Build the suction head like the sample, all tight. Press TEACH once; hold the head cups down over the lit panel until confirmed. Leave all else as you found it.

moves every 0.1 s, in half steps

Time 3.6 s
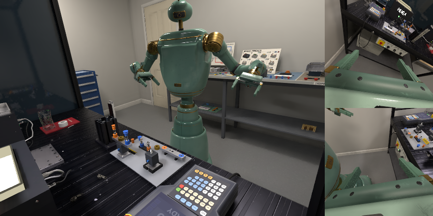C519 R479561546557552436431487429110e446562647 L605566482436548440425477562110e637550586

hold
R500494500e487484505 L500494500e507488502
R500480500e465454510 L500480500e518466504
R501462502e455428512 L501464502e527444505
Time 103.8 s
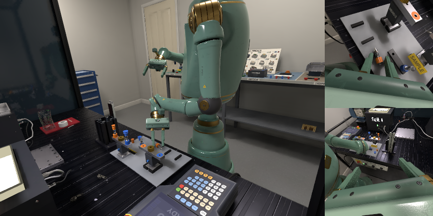C519 R481540517466552422406488532110e554524606 L485606424496576436400493498032e541555412

L500492500
L500482500
L499480503506500504500
L498486507517498511500
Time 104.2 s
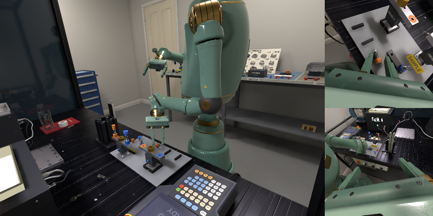C519 R481540517466552422406488532110e554524606 L485604424495577437400492498032e543555412

L499492509531494516500
L500492511544492523500
L499492509551490524500
L501494504555488523500e514460391
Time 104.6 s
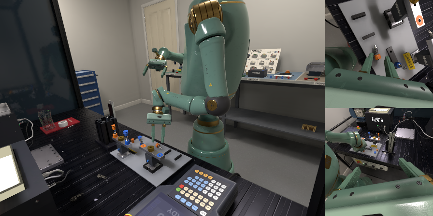C519 R481540517466552422406488532110e554524606 L485602426485591460403479489032e546552399

L500494500558488520500
L499494498560488519500
L499494498559488517500
L499494496560488513500
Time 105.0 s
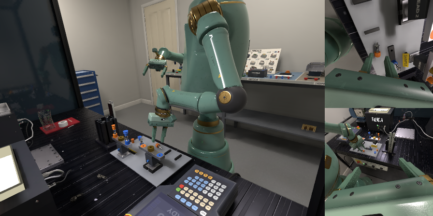C519 R481540517466552422406488532110e554524606 L485601426476597493407475473032e550540377

L499492496561488510500
L499492496560488508500
L501492496560490506500
L501492496561492504500
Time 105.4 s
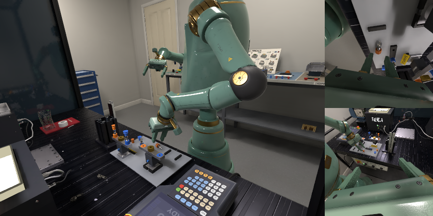C519 R481540517466552422406487532110e554524606 L485600426469590531411484456032e553524362

L498496494552492503500
L496502495539494503500
L498504494522496503500
L498502494
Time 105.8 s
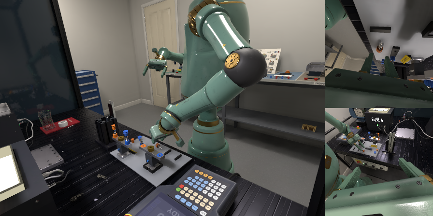C519 R481540517466552422406488532110e554524606 L485599426465574558414499449032e546514355

L499502498502498499500
L500500500
hold
hold
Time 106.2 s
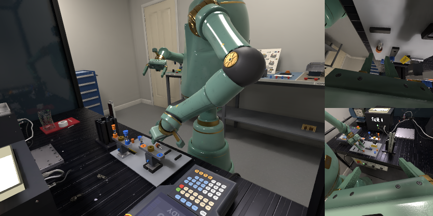C519 R481540517466552422406487532110e554524606 L485599425465574558414500448032e546514354

L503502501497502497500
L503506503492500494500
L503508503488500491500
L504512501486498490500
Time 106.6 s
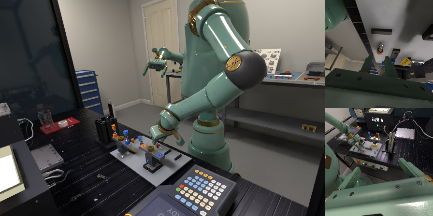C519 R482540517466552422406487532110e554524606 L486601426469579553414500449032e547517356

L502518499487498494500
L501524502492500494500
L501524502497500497500
L500522500
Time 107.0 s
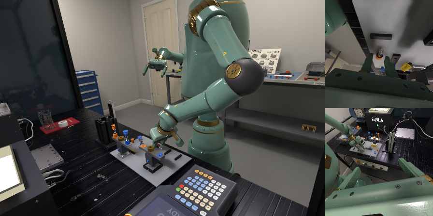C519 R481540517466552422406488532110e554524606 L485605426471582549414500448032e548521359

hold
L502504499
hold
L500500500500500500468
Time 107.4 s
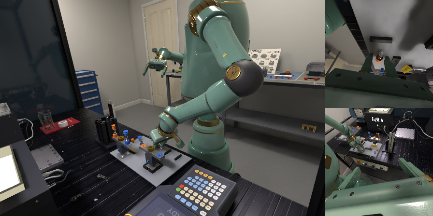C519 R481540517466552422406487532110e554524606 L486607426471582549414500448030e548522360

hold
hold
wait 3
L500484500
L500472500497502503500e509488495
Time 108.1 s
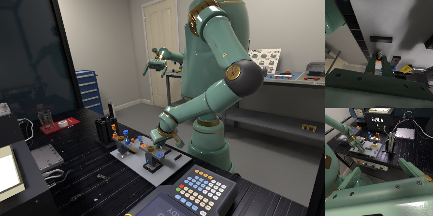C519 R481540517466552422406488532110e554524606 L486607426471582549414501448017e548522359

L499474498488514515500e516492498
L495486498479526531500e523502505
L489492493467540544500e529510511
L482492491455552554500
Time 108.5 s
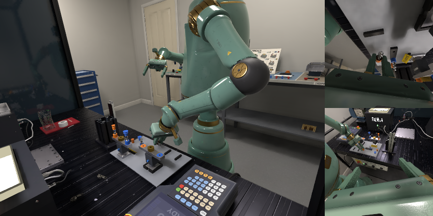C519 R481540517466552422406488532110e554524606 L484602425463582543409477465017e553521360

L480492490445556555500
L480494490441556555500
L480494490436554552500
L480496490432554547500
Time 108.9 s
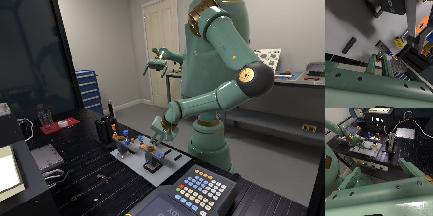C519 R481540517466552422406487532110e554524606 L481601424447579531420442512017e558525364

L480496490428552542500
L479496488427550539500
L481496488423548536500
L481498490420546532500
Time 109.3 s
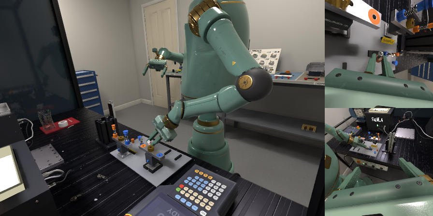C519 R481540517466552422406487532110e554524606 L476600421430571511458447574017e559529368

L482498491421542528500
L484502491423538523500
L489504493438528516500
L494506496457518509500
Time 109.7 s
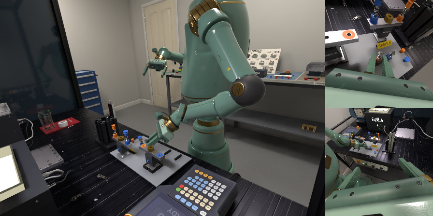C519 R481540517466552422406487532110e554524606 L473600419420561498486486598017e557534371

L499504498478508504500
hold
L502500499500500500500
hold
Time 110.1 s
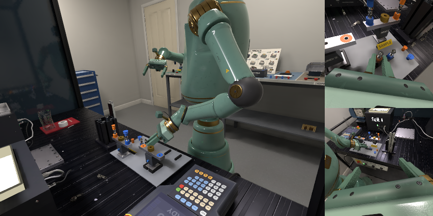C519 R481540517466552422406487532110e554524606 L472601419419558493492500600017e556535372

L502500499
L509504501
L513508502
L513510500
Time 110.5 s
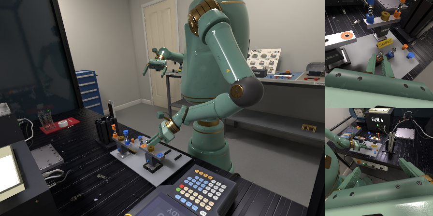C519 R481540517466552422406488532110e554524606 L474602419419558494492500600017e557535373

L506510500
L502508499
L500508500
hold
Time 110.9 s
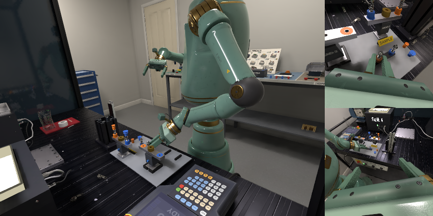C519 R481540517466552422406488532110e554524606 L474604419418557494492500600017e558535373

hold
hold
L502500499500500500516
hold
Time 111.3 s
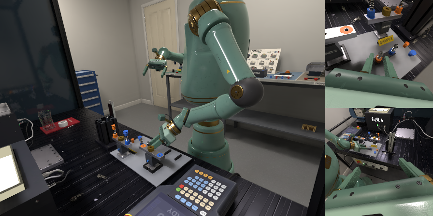C519 R481540517466552422406487532110e554524606 L475604419418558494492500600033e558535373

hold
hold
L500492500
L500482500
L500480500508494497500
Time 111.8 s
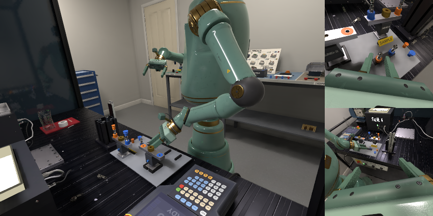C519 R481540517466552422406488532110e554524606 L475602419419558494492500600033e558534373

L500486500523482492500
L502492499540468486500
L503490501555454483500
L503490501562444478500
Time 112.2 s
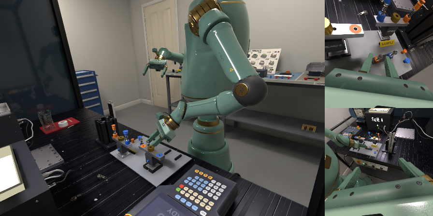C519 R481540517466552422406488532110e554524606 L475600419425566493470476592033e560534373

L504490501563438475500
L503490501560434477500
L503488501555432476500
L503488501553428475500
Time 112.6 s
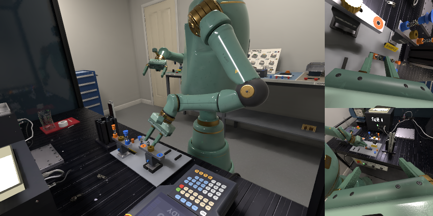C519 R481540517466552422406488532110e554524606 L475598419441581495429452552033e565538380

L503490501548426474500
L501490502544424474497
L501490502540422475497
L501488504536418475500e484548616
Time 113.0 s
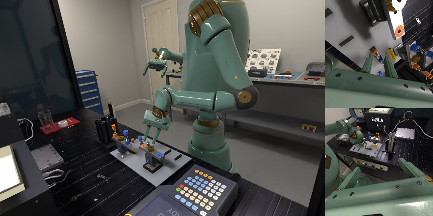C519 R481540517466552422406487532110e554524606 L476596419460592497409460490030e566546396

L501488502532416472500e469546628
L499490503524434477500e463530581
L498496501511468488500e472506493
Le481490428
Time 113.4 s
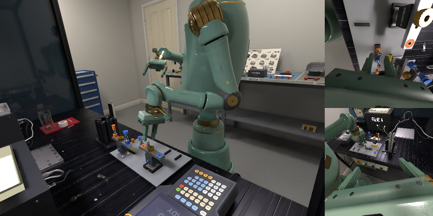C519 R481540518466552422406488532110e554524606 L475594420475597499419478445030e560552410

Le479480406
L500500500498500501500e475474405
L498498501e467468408
Le462464410
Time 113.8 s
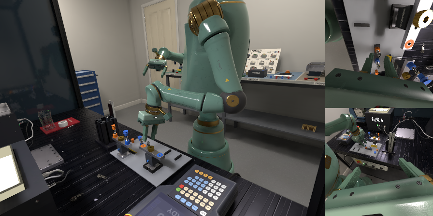C519 R481540518466552422406487532110e554524606 L475594419475597497419478445030e555547391

Le457460414
Le452456419
L499498498502498499500e450456431
L499496498507472491500e452474462
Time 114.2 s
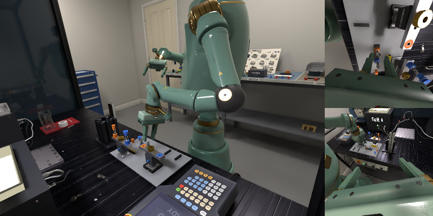C519 R481540517466552422406487532110e554524606 L476594419475597497419478445030e545539375

L497492499514440480500
L496492501516422473500
L497494503513420472500
L499500503507434478500
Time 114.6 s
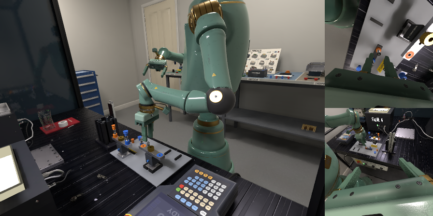C519 R481540517466552422406487532110e554524606 L475593419493600499453496412030e539542379

L500506500504454486500
L502506499501476491500
hold
L500500500500498500500
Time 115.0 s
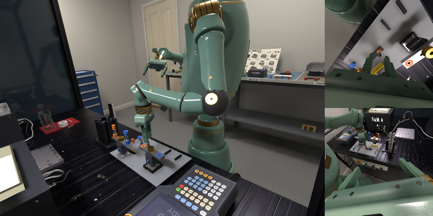C519 R481540517466552422406487532110e554524606 L475594419500600500473500404030e537544382

hold
hold
L502514499
L502530499
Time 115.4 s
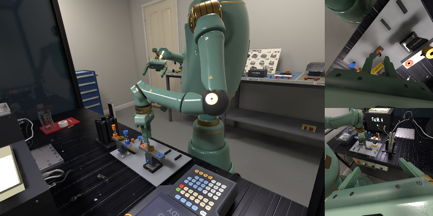C519 R481540517466552422406487532110e554524606 L475595419500600500474500403030e537544382

L502540499
L502542499
L502540499
L502532499
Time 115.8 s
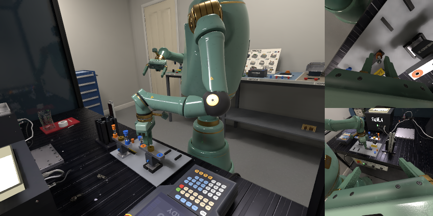C519 R481540517466552422406488532110e554524606 L475603419500600500474500404030e539545384

L502518499
hold
hold
L500498500500500500470
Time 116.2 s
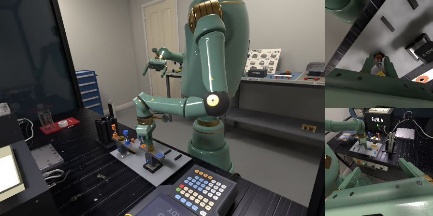C519 R481540517466552422406487532110e554524606 L475606419500600500474500404030e539545385

hold
hold
hold
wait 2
L500488500
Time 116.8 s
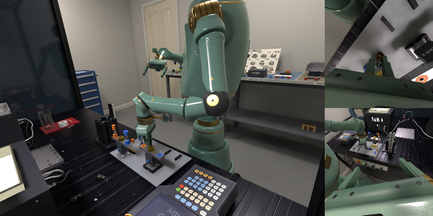C519 R481540517466552422406488532110e554524606 L475606419500600500474500404017e539545385

L500478500500496500500
L499470498500478500500
L500466494500456500500
L500458487500430500500
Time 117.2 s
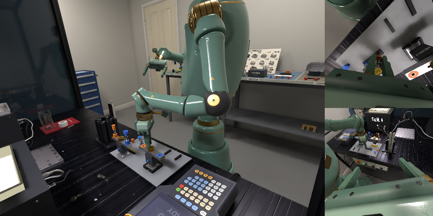C519 R481540517466552422406488532110e554524606 L475600418500600500489500401017e540545384

L498450482499410498500e509510520
L497446473499402498500e507510519
L494448466500398500500e504506511
L495456457498398501500e501502502
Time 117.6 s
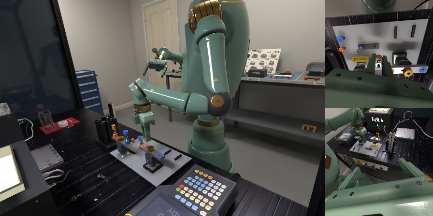C519 R481540517466552422406488532110e554524606 L475590414500600501546501411017e541547387

L494462453497398499500e497496492
L495470449499400498500e495492487
L493478450500408500500e500492487
L496496463500430500500e503498497
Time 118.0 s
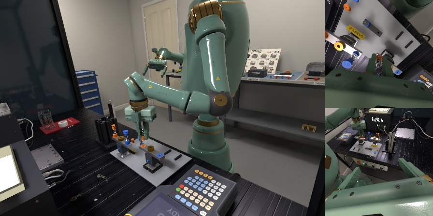C519 R481540517466552422406487532110e554524606 L473583403500600501596500471017e541546385

L499510479498454501500e505504507
L501512491498476501500e503506509
Le502502506
hold
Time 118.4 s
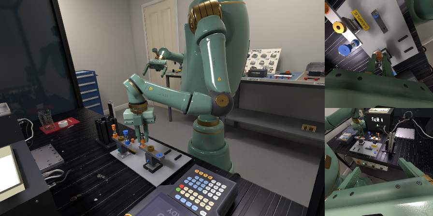C519 R481540517466552422406488532110e554524606 L473584400500600500600500493017e542547387

L500498500500500500500
hold
hold
L498504501
L496508499
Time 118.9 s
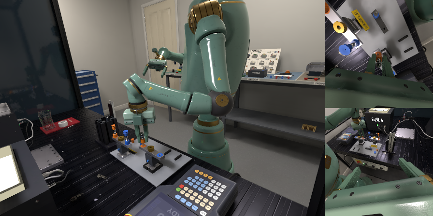C519 R481540517466552422406488532110e554524606 L473584400500600500600500493017e542546387

L497510499
L499508498
hold
hold
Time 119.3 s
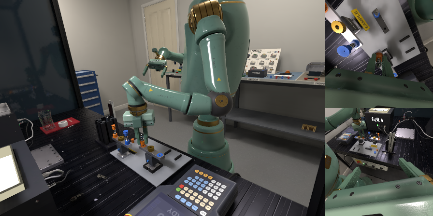C519 R481540517466552422406488532110e554524606 L472586400500600500600500493017e542547388

hold
L501502502
L501506502
L500506500
L500504500500508500500
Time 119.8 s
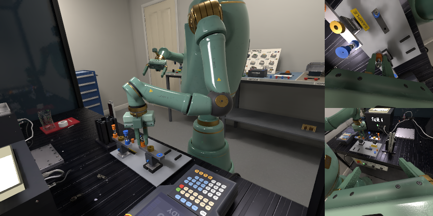C519 R481540517466552422406487532110e554524606 L472587400500600500600500493018e542547388

L500502500500550500500e500494489
L502502499502596499500
L502500499502618499500e497482467
L501500497502622499500
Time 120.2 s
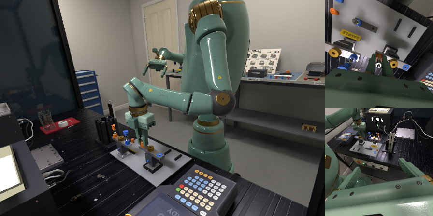C519 R481540517466552422406488532110e554524606 L472587400499600500574501433017e542545384

L499500498500624500500e494484472
L499500498500624500500
L500500500500624500500e494484477
L499500498500624500500
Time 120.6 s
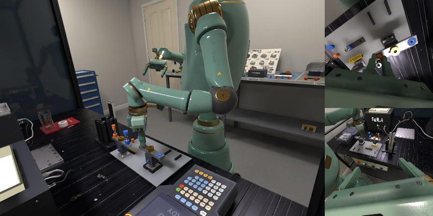C519 R481540517466552422406487532110e554524606 L472588400500600500493500400017e541541378

L499500498500624500500e495484479
L499500498500624500500
L500500500500624500500e494484483
L500500500500624500500
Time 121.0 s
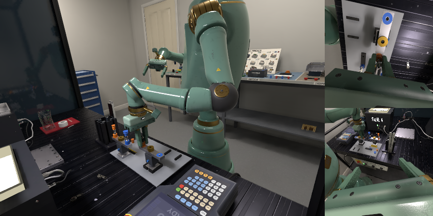C519 R481540517466552422406487532110e554524606 L472588400500600500418500443017e540537373

L500500500500624500500e494486483
L498500501500624500500
L498500501500624500500e495488485
L498500501503624501500
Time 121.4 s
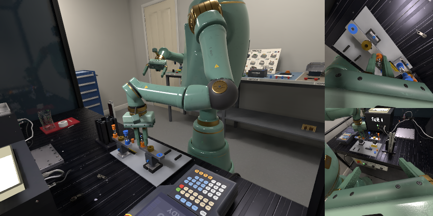C519 R481540517466552422406488532110e554524606 L472588400500600500404501528017e538534369

L500500500503624501500e496486489
L500500500500624500500
L500500500500624500500e494488489
L500500500502624499500
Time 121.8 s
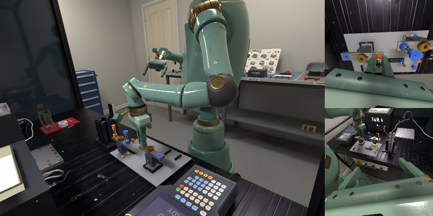C519 R481540517466552422406488532110e554524606 L472588400500600500462500592017e536531366

L500500500502624499500e494488489
L500500500500618500514
L500500500500576500513
hold
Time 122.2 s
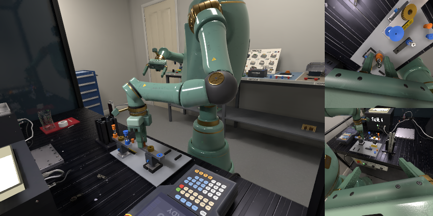C519 R481540517466552422406487532110e554524606 L472588400500600500527500596030e535528364

hold
L500498500500492500500
L500500500500450500500e505510509
L500500500500404500500
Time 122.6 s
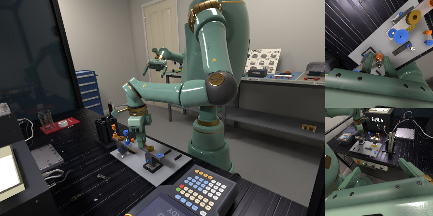C519 R481540517466552422406487532110e554524606 L472588400500600500505500600030e535529365

L502500499500380500500e509518514
L501498502498376501500
L501498502498376501500e507518514
L500498500498376501500
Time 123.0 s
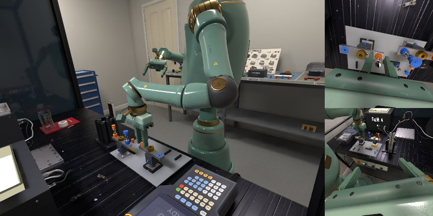C519 R481540517466552422406488532110e554524606 L472588400500600500433500574030e537532367

L502500499500376500500e510516516
L500500500500376500500
L502500499500376500500e507518519
L500500500498376501500
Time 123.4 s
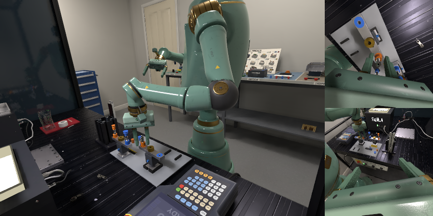C519 R481540517466552422406488532110e554524606 L472588400500600500401500483030e538535370

L503500501500376500500e507518521
L500500500500376500500
L500500500499376498500e505516521
L500500500499376498500
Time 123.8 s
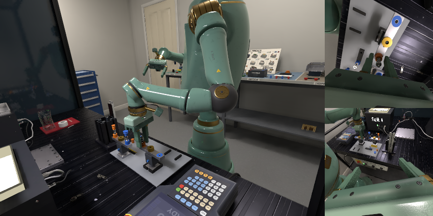C519 R481540517466552422406487532110e554524606 L472588400500600500451500413030e540538374

L500500500500376500500e506518523
L503500501500376500500
L503498501498376501500e507520525
L500498500497376499500
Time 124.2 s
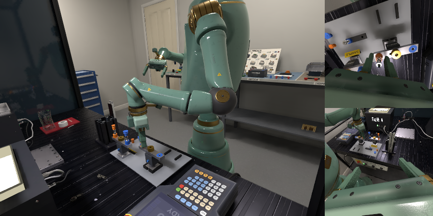C519 R481540517466552422406488532110e554524606 L472588400500600500538500407030e541542379

L500500500500376500500e504520530
L500500500500376500500
L503500501500376500500e506520534
L500498500498384501470
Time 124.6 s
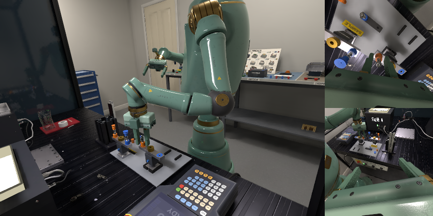C519 R481540517466552422406487532110e554524606 L472588400500600501596500471030e542546385

L500500500498426501500
L500500500500472500500
hold
L500500500500500500500
hold
